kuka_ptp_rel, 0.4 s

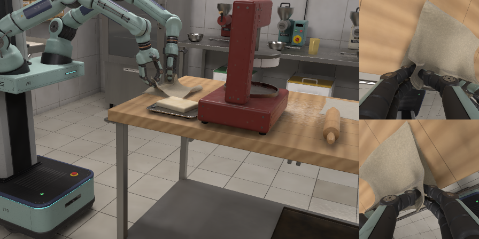R joints -42 67 -38 64 15 61 117, 729 103 930, 17 22 -96, -59 -76 -27, 0, tips 0 -7 177, 15 7 178, -15 9 179. L joints -6 50 -24 70 -1 67 75, 738 261 928, 10 -27 -96, 36 -89 28, 0, tips 0 8 178, 15 -8 180, -15 -7 177. Torso joints 511. Camera 1608 -1515 1384, -39 86 -33, 90 43 5

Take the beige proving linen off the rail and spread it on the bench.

R: PTP_REL {A1 2.96, A2 10.89, A3 -3.56, A4 -21.64, A5 -12.93, A6 24.39, A7 0.98}
L: PTP_REL {A1 -7.12, A2 5.04, A3 -6.54, A4 -2.76, A5 -8.10, A6 3.27, A7 6.88}
